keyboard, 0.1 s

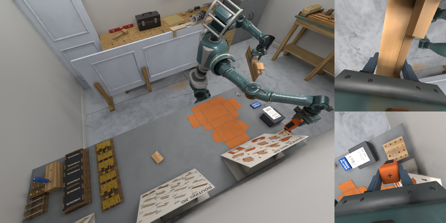R 777 786 418, 19 98 3, 20 -1 -98, 42. L 815 860 1170, 2 100 1, -99 2 13, 58. Base. Camera 1035, -7 82 57, 100 8 0

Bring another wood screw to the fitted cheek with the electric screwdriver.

R> f3 x9 L> x39
